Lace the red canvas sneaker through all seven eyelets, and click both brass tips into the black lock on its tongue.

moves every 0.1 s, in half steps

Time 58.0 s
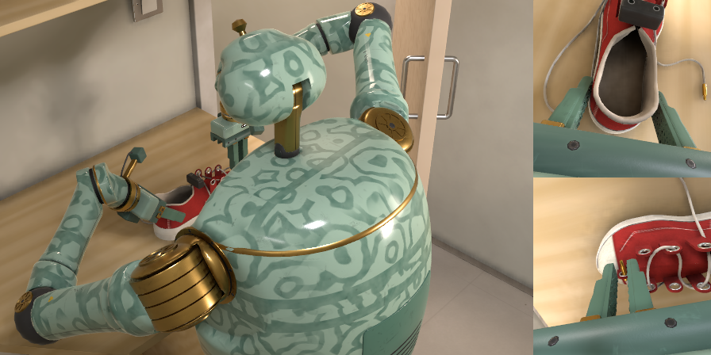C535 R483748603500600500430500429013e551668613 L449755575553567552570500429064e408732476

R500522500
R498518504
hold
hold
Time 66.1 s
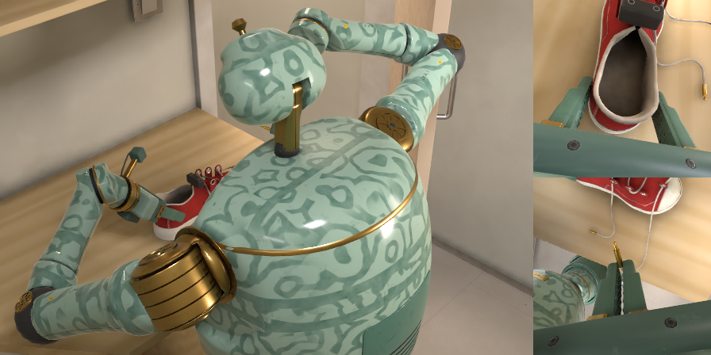C535 R503713583470595491521516596005e586681605 L449755575553567552570500429064e408732476

R464602504502546472500
R464600504502548472500
R465600503501546474500
R466592507501542477500
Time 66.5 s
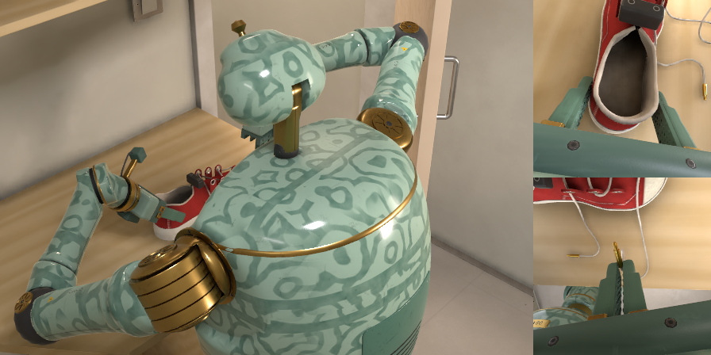C535 R495736584490600499558506581005e567679613 L449755575553567552570500429063e408732476

R465582510500536480500
R467558519501522487500
R470536524
R483516517
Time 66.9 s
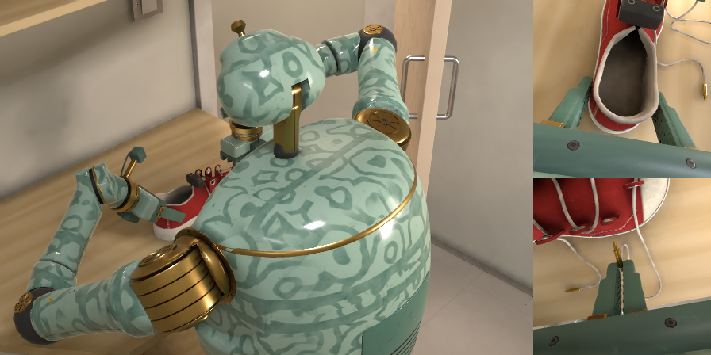C535 R488749588500600500571500571005e554681615 L449755575553567552570500429063e408732476

hold
hold
hold
hold
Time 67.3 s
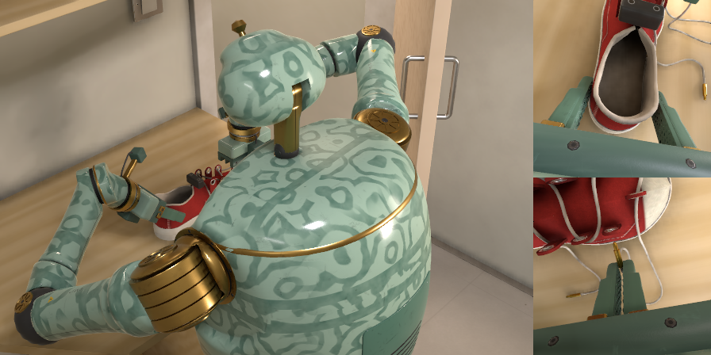C535 R487750589500600500571500571005e554682615 L449755575553567552570500429063e408732476

R495498506500502500500
R488496511
R483496515
R483498515
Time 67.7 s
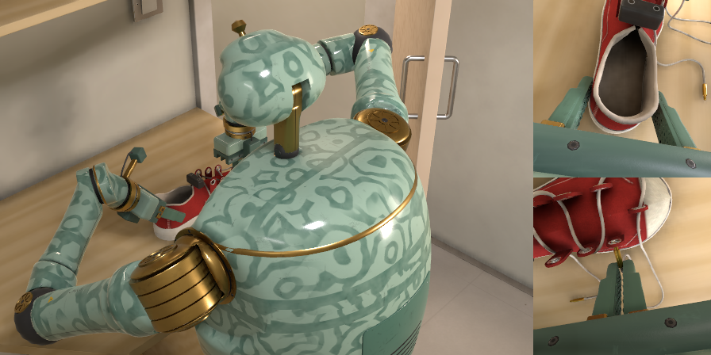C535 R484749591500600500571500570005e552682616 L449755575553567552570500429063e408732476

R488502514
R491504511
R491502509
R491498509
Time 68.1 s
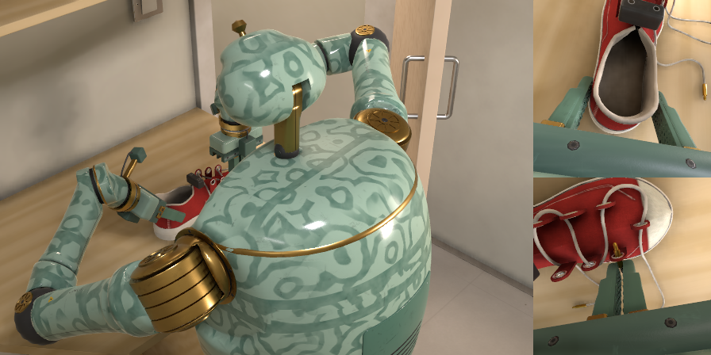C535 R482750594500600500571500570005e551682616 L449755575553567552570500429063e408732476

hold
R498498501
hold
hold
R502500499500500500510
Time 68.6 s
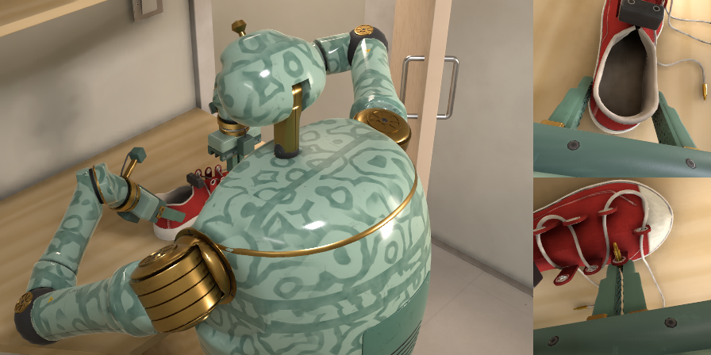C535 R482750594500600500571500570005e550682616 L449755575553567552570500429063e408732476

R502500499500500500508
hold
hold
R502490499
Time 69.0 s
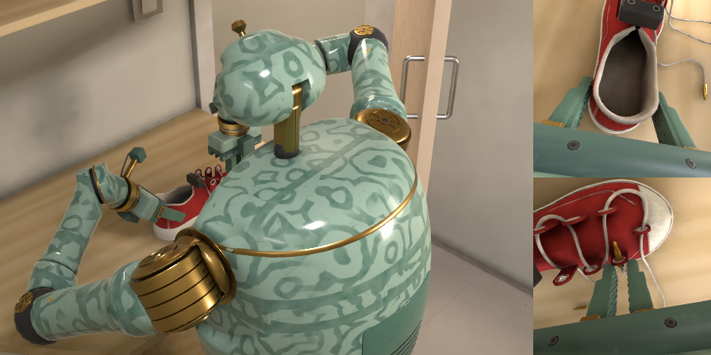C535 R482750594500600500571500570013e550682616 L449755575553567552570500429063e408732476

R502478499
R494472505
R482480516
R475492523
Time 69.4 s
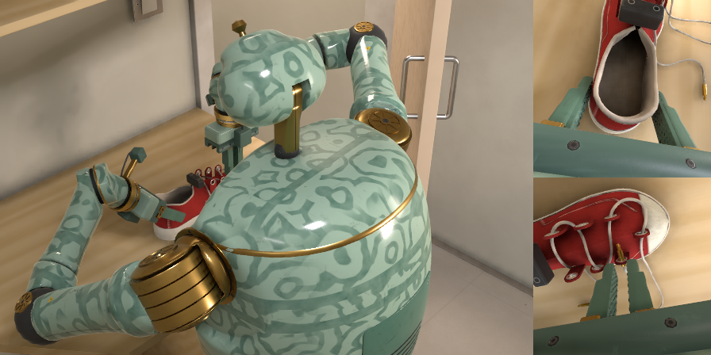C535 R479745596500600500571500570013e550680615 L449755575553567552570500429063e408732476

R476506525
R486516515
R498524504
R503520498
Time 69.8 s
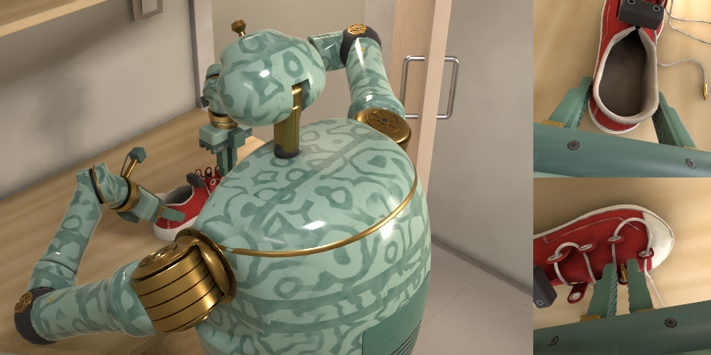C535 R477749599500600500571500570013e547681616 L449755575553567552570500429063e408732476

R503510498
R502502499
hold
hold
R502498499500500500487
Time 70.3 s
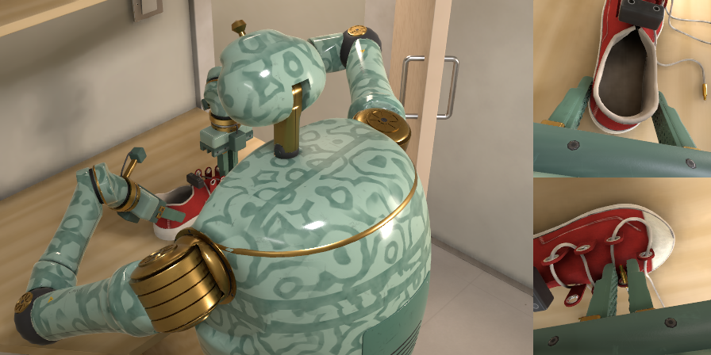C535 R477750599500600500571500570013e547682616 L449755575553567552570500429063e408732476

hold
hold
hold
R494500505e494490499
